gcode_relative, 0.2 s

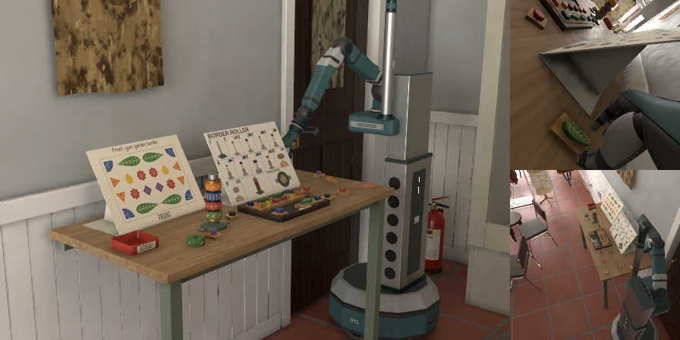R 228 563 72, 20 -1 -98, 4 100 0, 22, tips 15 21 125, 15 73 126, 6 43 74. Base. Camera -1504 2755 674, 64 -73 -23, -75 -66 0

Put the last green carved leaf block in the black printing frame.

G91 G1 X5.0 Y14.2 Z-0.5 A0.0 B0.0 C0.0 S22.0
